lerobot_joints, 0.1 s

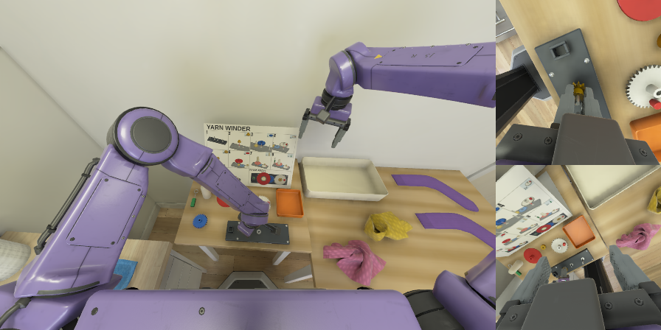R joints 150 27 29 94 116 87 -151, 520 -225 363, 0 0 -100, -42 -91 0, 94. L joints 114 -9 43 111 85 49 -32, 333 0 55, 7 11 -99, 81 -58 0, 16. Torso joints 838. Base. Head 0 52. Camera 125 0 727, 62 0 -79, 0 -100 0
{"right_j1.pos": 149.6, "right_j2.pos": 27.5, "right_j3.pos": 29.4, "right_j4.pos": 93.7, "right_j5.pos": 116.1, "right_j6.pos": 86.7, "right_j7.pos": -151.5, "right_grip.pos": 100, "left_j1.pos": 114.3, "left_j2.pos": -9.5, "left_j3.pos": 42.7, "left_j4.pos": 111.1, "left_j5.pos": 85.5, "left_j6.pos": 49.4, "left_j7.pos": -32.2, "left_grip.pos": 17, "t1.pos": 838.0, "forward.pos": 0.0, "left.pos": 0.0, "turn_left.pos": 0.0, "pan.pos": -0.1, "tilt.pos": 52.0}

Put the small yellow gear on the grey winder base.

{"right_j1.pos": 149.5, "right_j2.pos": 27.5, "right_j3.pos": 29.4, "right_j4.pos": 93.6, "right_j5.pos": 116.1, "right_j6.pos": 86.7, "right_j7.pos": -151.5, "right_grip.pos": 100, "left_j1.pos": 113.3, "left_j2.pos": -10.1, "left_j3.pos": 42.0, "left_j4.pos": 110.3, "left_j5.pos": 84.8, "left_j6.pos": 48.9, "left_j7.pos": -31.6, "left_grip.pos": 0, "t1.pos": 838.1, "forward.pos": 0.0, "left.pos": 0.0, "turn_left.pos": 0.0, "pan.pos": 0.0, "tilt.pos": 52.0}
